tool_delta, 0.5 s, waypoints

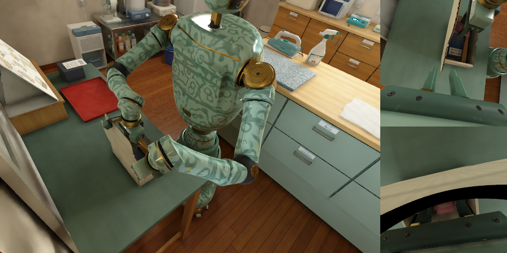R -158 687 552, -7 100 -5, -67 -1 74, 43. L -73 587 380, -32 87 37, 75 -1 66, 26. Base. Camera 785, 9 71 70, 99 -12 0

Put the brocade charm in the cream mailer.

R500500506501500501494 L501500500500500500500 B500500500
